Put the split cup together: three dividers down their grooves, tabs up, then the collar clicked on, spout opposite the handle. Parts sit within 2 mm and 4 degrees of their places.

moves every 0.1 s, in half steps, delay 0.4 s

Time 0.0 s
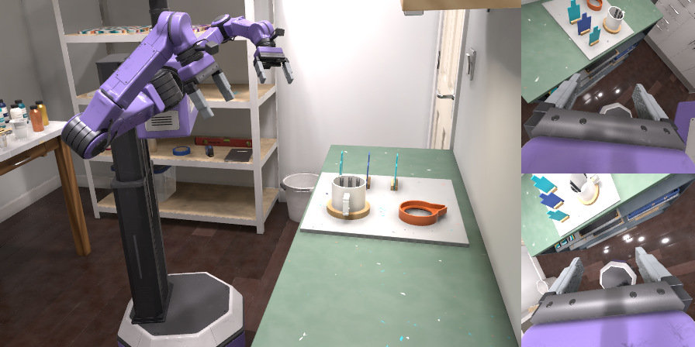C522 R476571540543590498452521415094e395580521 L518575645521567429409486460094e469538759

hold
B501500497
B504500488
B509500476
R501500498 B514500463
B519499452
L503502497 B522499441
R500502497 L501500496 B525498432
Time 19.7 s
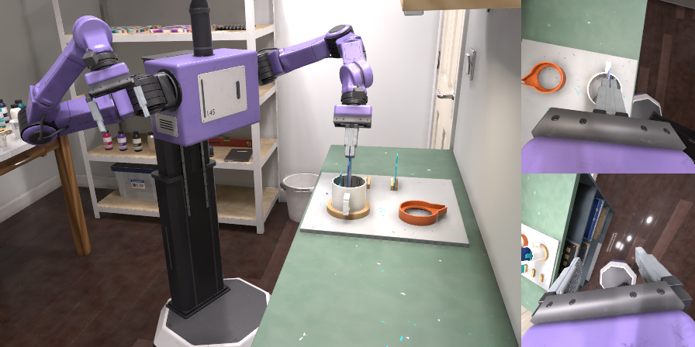C522 R423571510529590469406521473094e352580553 L557605530485585449404500529002e571544640

L500542500
hold
hold
hold
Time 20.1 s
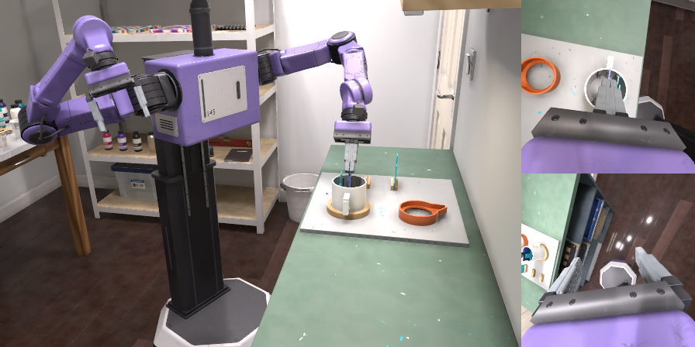C522 R423571510529590468406521473094e352580553 L558617530484583447404500529002e573550641

hold
L502502501500500500514
hold
hold
L500500500
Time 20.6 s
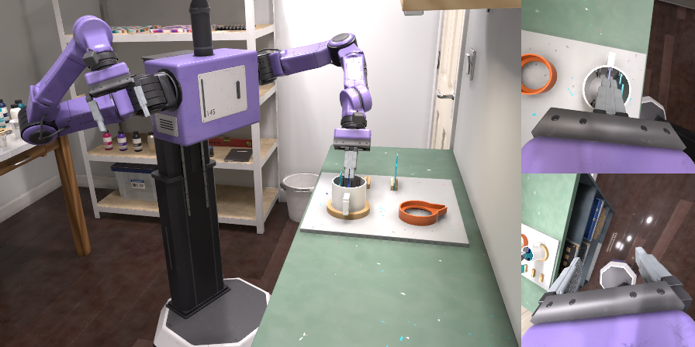C522 R423571510529590468406521473094e352580553 L558621530484583447404500529002e573551640

L499490502
L500472503
L505454509
L514438517
L534442534
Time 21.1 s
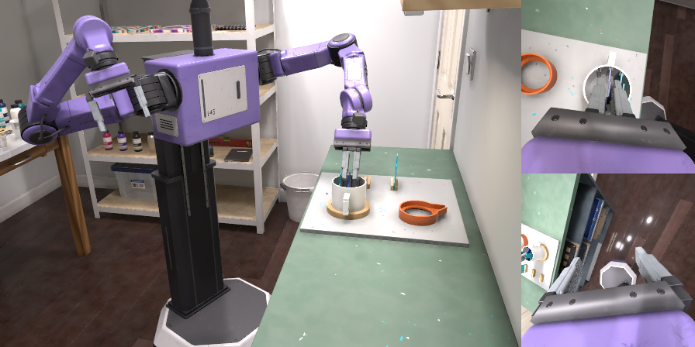C522 R423571510529590468406521473094e352580553 L558621530484583447404500529016e573551640

L560458553
L586478572
L603490583499498502500
L610494589
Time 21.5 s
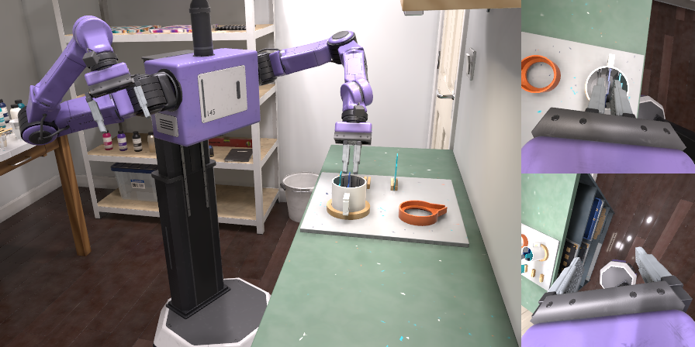C522 R423571510529590469406521473094e352580553 L558617531484583447404500529016e573549642

L612496591
L612496591
L609496588500500500500
L598504579
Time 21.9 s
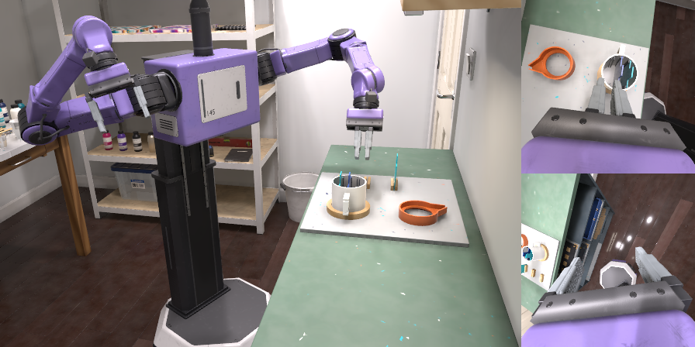C522 R423571510529590469406521473094e352580553 L570610541484583446404500529016e575549653

L581522565
L555542546500500500500
L531558526
L512560510
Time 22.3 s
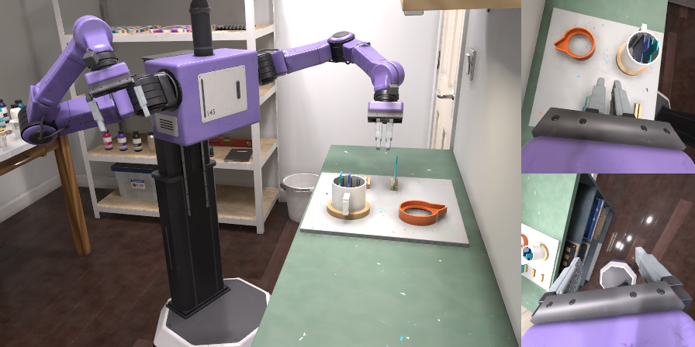C522 R423571510529590469406521473094e352580553 L586609554484582446404500528016e577552666

L503554503
L500538500
L500522500
hold
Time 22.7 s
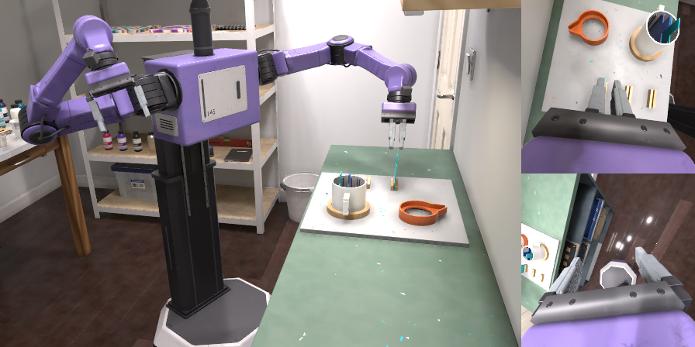C522 R423571510529590468406521473094e352580553 L599614564484582445404500528016e577556671

hold
hold
hold
L500500500500500500484
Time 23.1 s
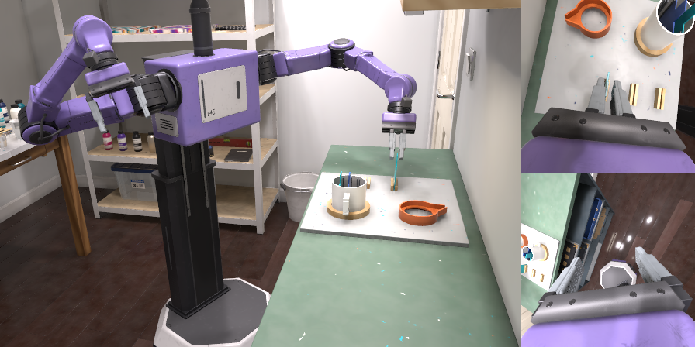C522 R423571510529590468406521473094e352580553 L599621565484582445404500528016e577558671

hold
hold
hold
L500490500
L500474500
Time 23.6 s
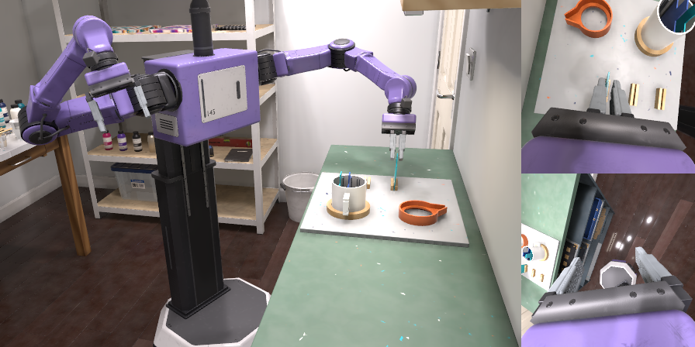C522 R423571510529590468406521473094e352580553 L599622565484582445404500528003e577558671

L495444496
L488414490
L465400476503500500500
L436406458507502498500
L411424441510502498500
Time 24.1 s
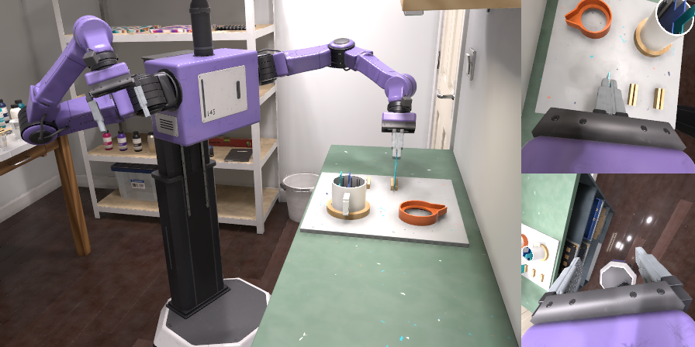C522 R423571510529590468406521473094e352580553 L599620565484582445404500528002e577558671

L397440430510502498500
L391450425510500498500
L391454422510500498500
L396460413508500496500e476450410
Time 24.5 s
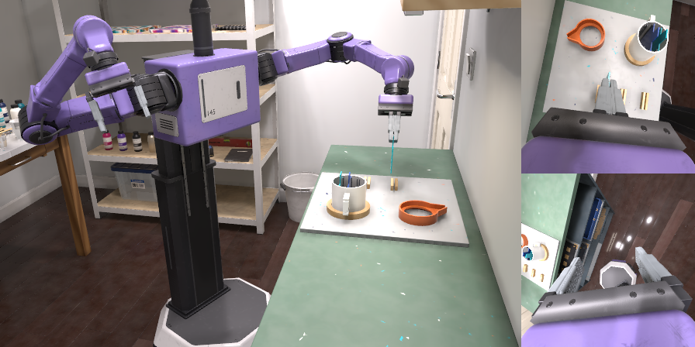C522 R423571510529590468406521473094e352579553 L593605561484583447404500528002e576552670

L407470399
L423486392504502498500
L443504393
L465518414
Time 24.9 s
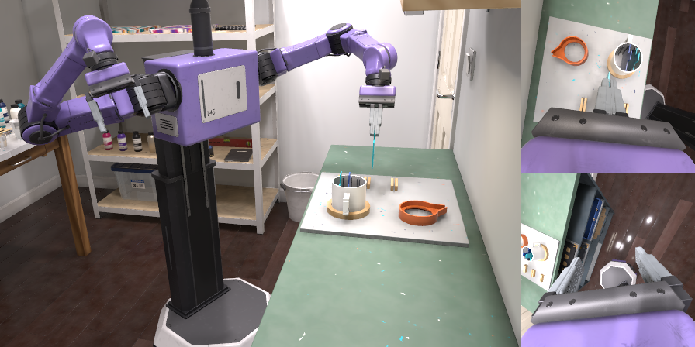C522 R423571510529590468406521473094e352579553 L576597549485586452404499529002e575545660

L481528445
L492526472
hold
hold
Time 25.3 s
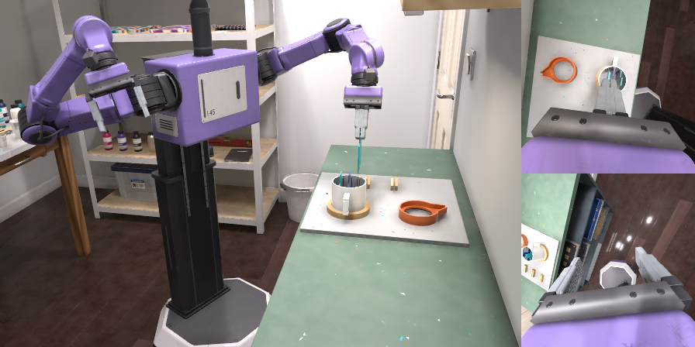C522 R423571510529590468406521473094e352579553 L564594532486588455404500529002e570540643

hold
hold
hold
hold
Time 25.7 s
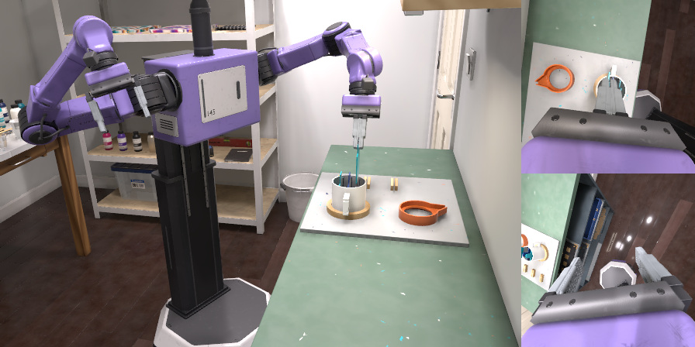C522 R423571510529590468406521473094e352580553 L562598527486588454404500529002e568542635

hold
L502502501
L500506500
L500510500
L500510500
L501510498
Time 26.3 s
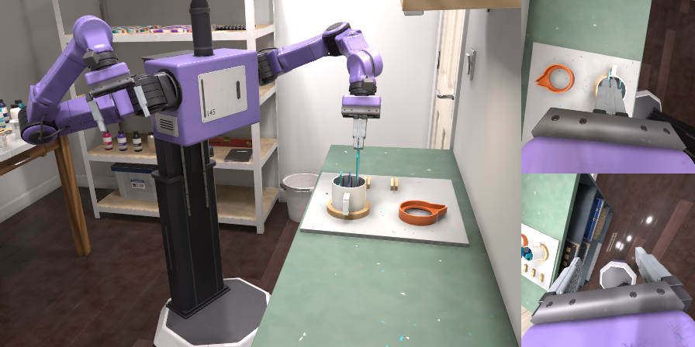C522 R423571510529590468406521473094e352580553 L562598527486588454404500529002e568542635

L500510497
L500512497
L500512500496498502500
L500512503493498502500
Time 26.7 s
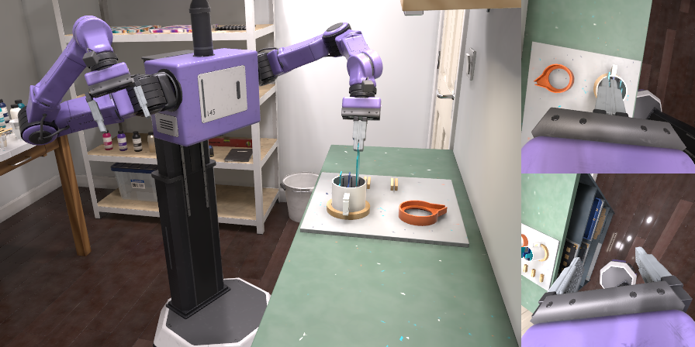C522 R423571510529590468406521473094e352580553 L562600526486588454404500529002e569543635

L502510507490498502500
L502510507492500501500
L502508507
hold
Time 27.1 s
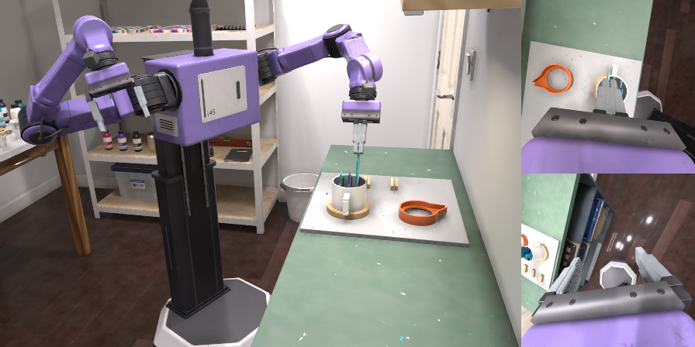C522 R423571510529590469406521473094e352580553 L562602526486587454404500529002e569543635

L500502500499500502500
hold
hold
hold
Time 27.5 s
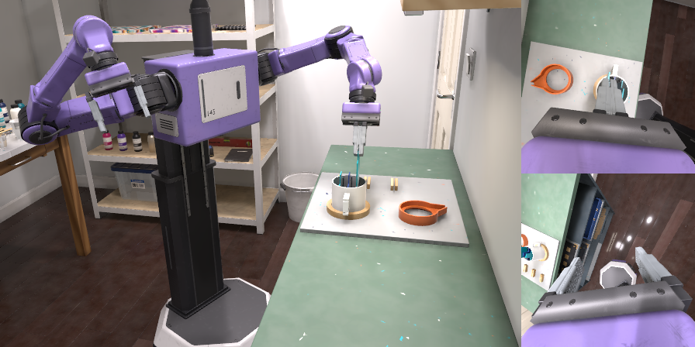C522 R423571510529590468406521473094e352580553 L562603527485585450404500529002e570545638

L502508504494500501500
L502520507490500502500
L504544508490500502500
L502564507492500504500
L502576504
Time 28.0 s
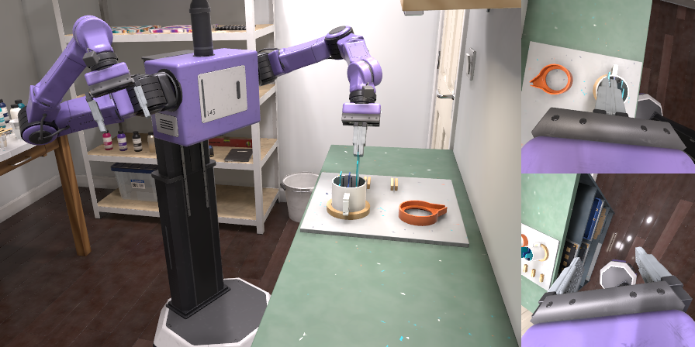C522 R423571510529590468406521473094e352580553 L562603527485585450404500529002e571545638

L500574500
L500560500
L500544500
L500526500
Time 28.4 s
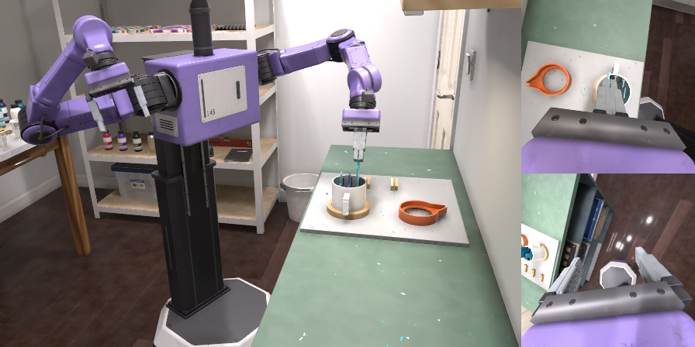C522 R423571510529590468406521473094e352580553 L563609528484583446404500529002e573549641

hold
hold
hold
L500502500500500500514
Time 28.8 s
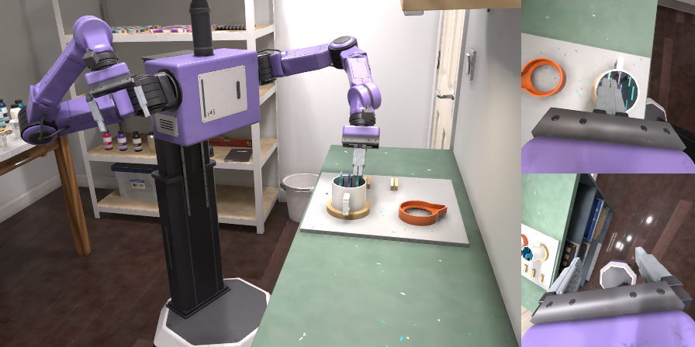C522 R423571510529590469406521473094e352580553 L563619528483582445404500529002e574554640

hold
hold
hold
L499490502
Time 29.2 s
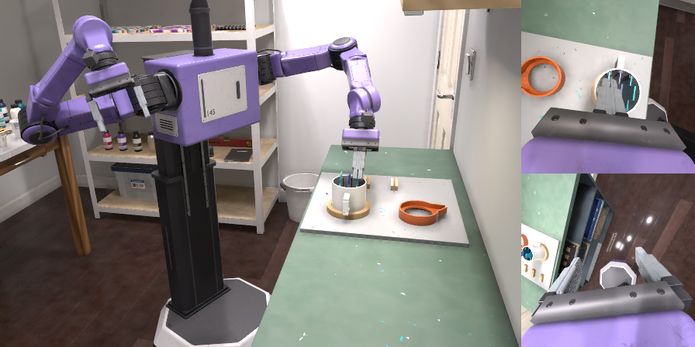C522 R423571510529590468406521473094e352580553 L563621528483582445404500529002e574554640

L499474502
L505452504
L514434509500502500500
L535430524501504498500
L562440541501508498500
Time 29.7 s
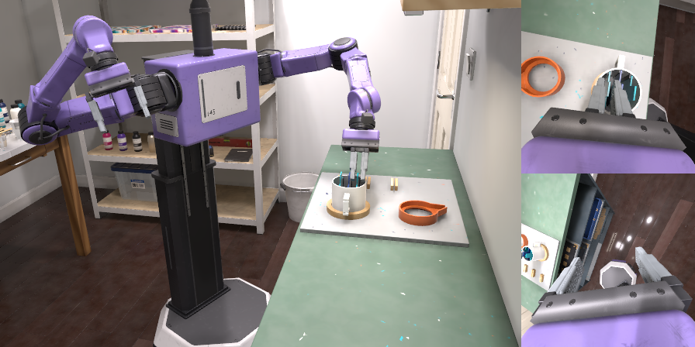C522 R423571510529590468406521473094e352580553 L563621528483582445404500529016e574554640

L583456556501510498500
L592468561502512501500
L582476555502510501500
L560484540502508501500
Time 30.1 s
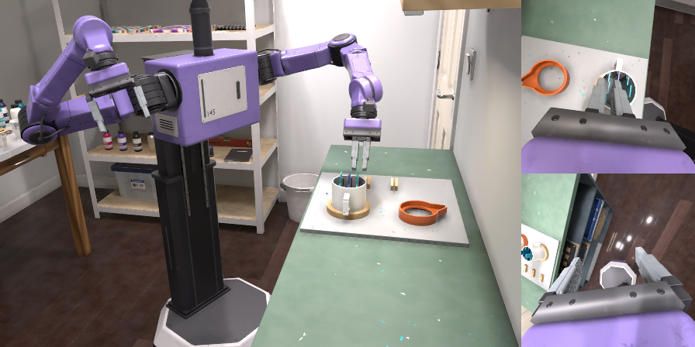C522 R423571510529590469406521473094e352580553 L564612530483582445404500529016e574551642

L536490525
hold
L506498505
hold
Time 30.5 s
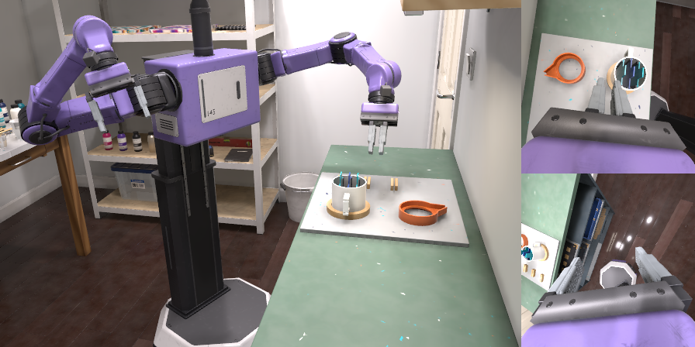C522 R423571510529590468406521473094e352580553 L578606539480582447406500535016e576551650

hold
B500500496
B500500484
B500500466
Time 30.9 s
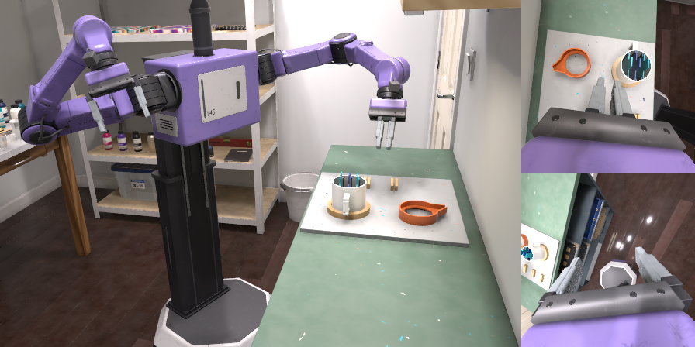C522 R423571510529590468406521473094e352580553 L582604542479583448407500537016e576552652

R497500500 L497500497 B500500448
R496500499 L495500496500502500500 B500500436
R494500501 L495500496 B500500429
B500500429
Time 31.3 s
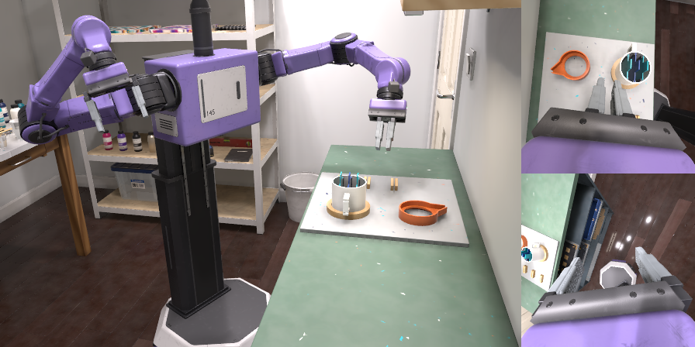C522 R420571511528590468405521476094e351579555 L581604539478582448408500539016e576552651

R499500502 B500500435
B499500446
B499500461
R503500500 B499500479
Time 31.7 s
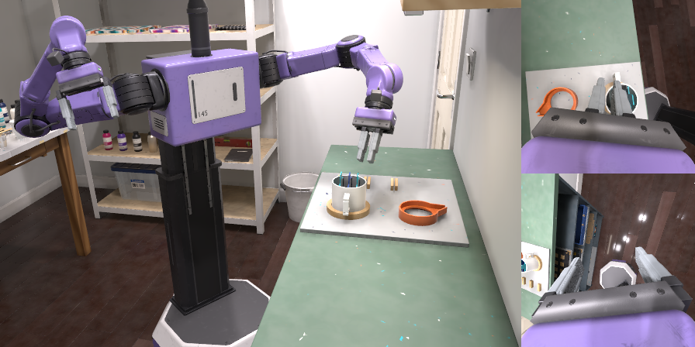C522 R399571518522590463403521493094e340580572 L562604516468582453417500555016e578552629

L503498503
L506500502
R504498498
hold
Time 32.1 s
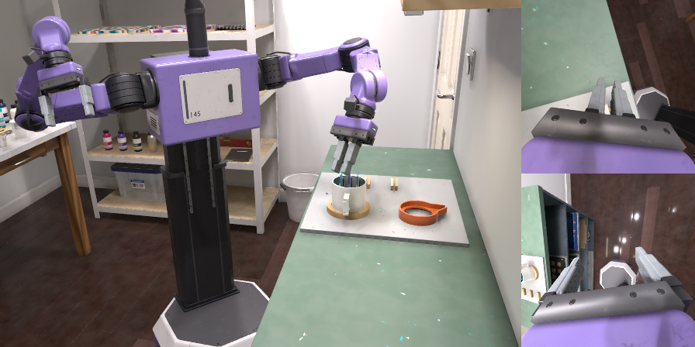C522 R384571527517590460403521507094e333580590 L545604502462583458425500566016e576552609

R500500500 L499500502500498500500
hold
L500500500
hold
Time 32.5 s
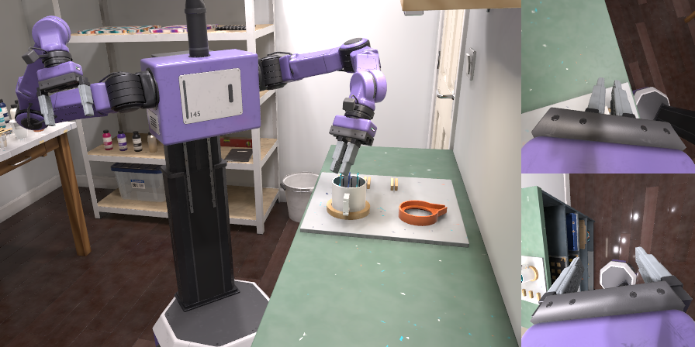C522 R384571527517590460403521507094e332580592 L545604502462582458425500567016e576552608

hold
hold
L516506503
L536514509500502500500
L571528518
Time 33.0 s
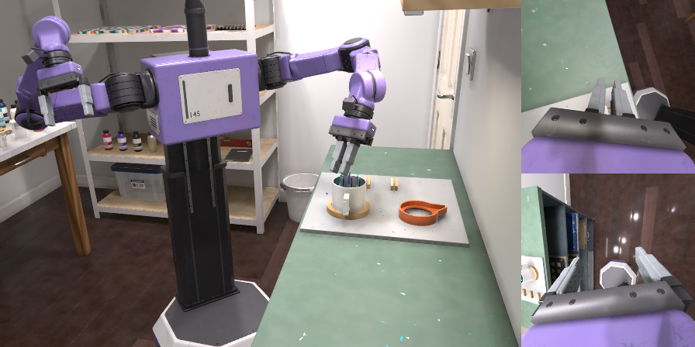C522 R384571527517590460403521507094e332580591 L545604502462582458425500566016e576552608

L599540525500504500500
L619550529500506500500
L628554531500506500500
L629556532500506500500
L629558532500506500500
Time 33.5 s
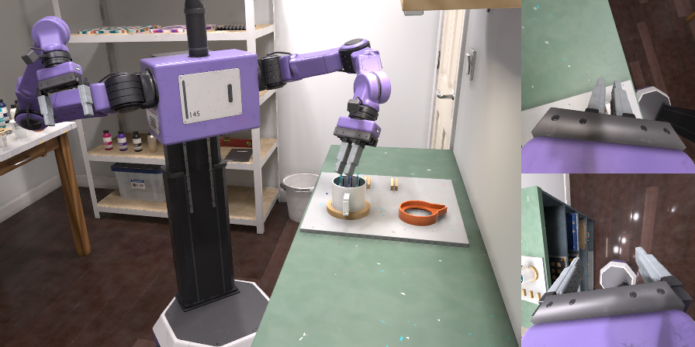C522 R384571527517590460403521507094e332580591 L550606503462582458425500566016e577553610

L627562533500506500500
L623568530501506498500
L610572527
L594572524500504497500
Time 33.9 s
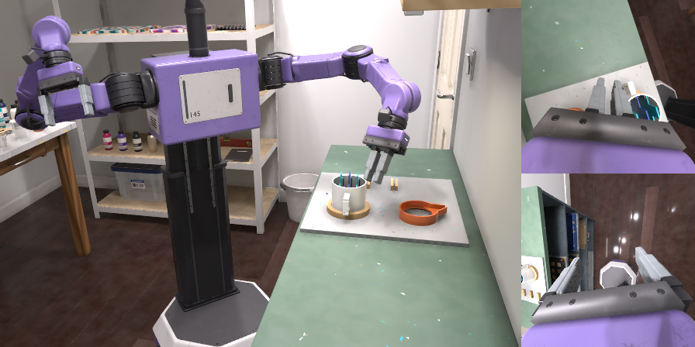C522 R384571527517590460403521507094e332580591 L569614508461582459427500569016e580558613

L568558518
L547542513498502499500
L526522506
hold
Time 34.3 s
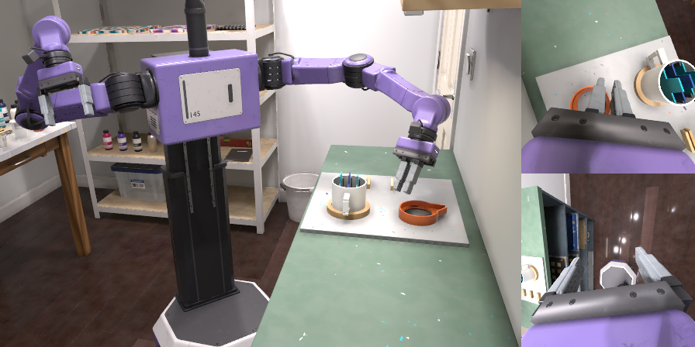C522 R384571527517590460403521507094e332580591 L589625513459582461430499571016e579565611

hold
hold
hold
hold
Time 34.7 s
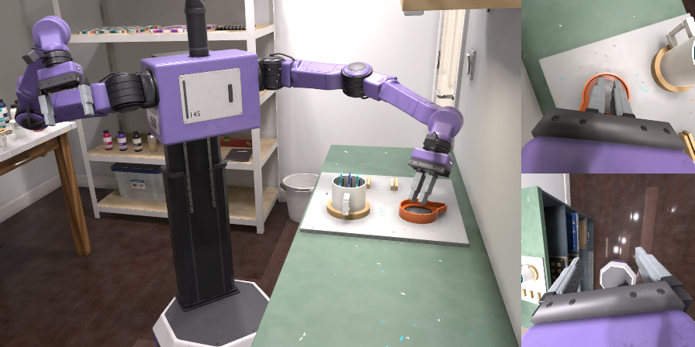C522 R384571527517590460403521507094e332580591 L599633515459582461431500572016e577570607

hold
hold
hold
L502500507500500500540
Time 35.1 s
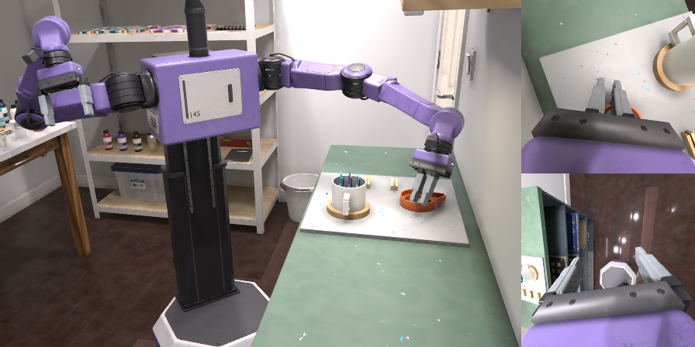C522 R384571527517590460403521507094e332580591 L599633515459582461431500572016e577571606

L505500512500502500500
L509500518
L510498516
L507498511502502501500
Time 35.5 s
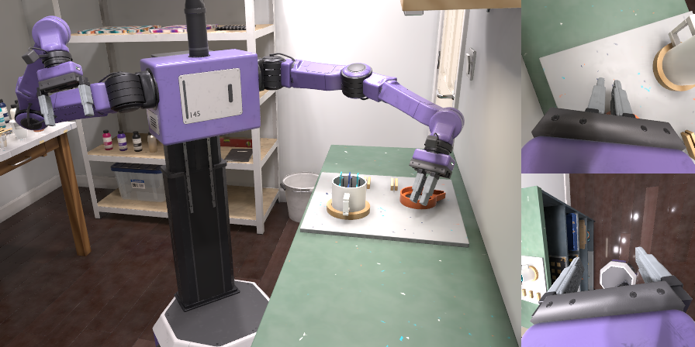C522 R384571527517590460403521507094e332580591 L599633515459582461431500572016e577571606

hold
hold
hold
hold
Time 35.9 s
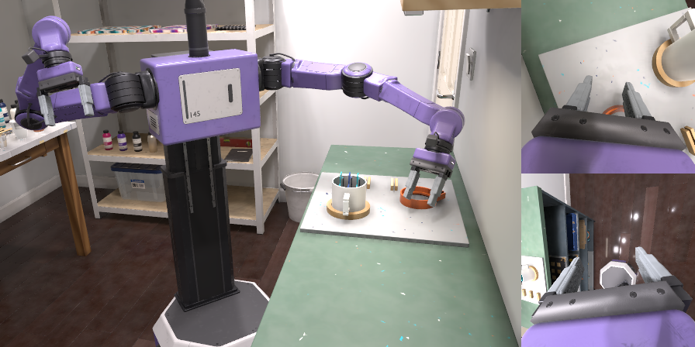C522 R384571527517590460403521507094e332580591 L600633518459582461431500573056e578570608

hold
hold
hold
L499500502
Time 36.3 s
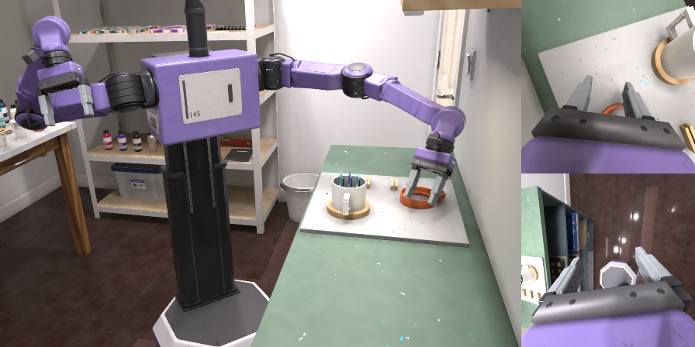C522 R384571527517590460403521507094e332580591 L601633518458583462432500573056e578570608

hold
L499500502
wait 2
L504500514
L510500532500502500500
L520500564501504498500
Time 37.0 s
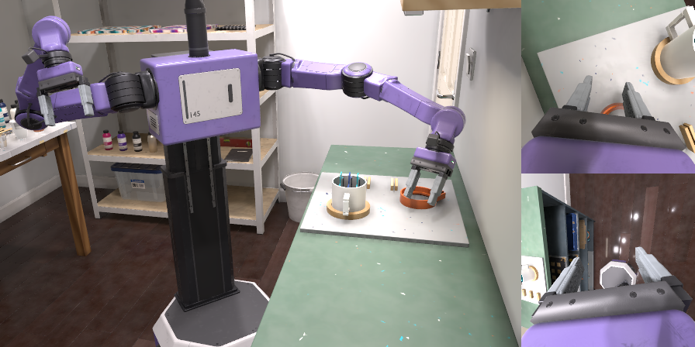C522 R384571527517590460403521507094e332580591 L600633518458583462432499573056e578570608

L529498587500506497500
L530500595
L528504586501504498500
L518516559
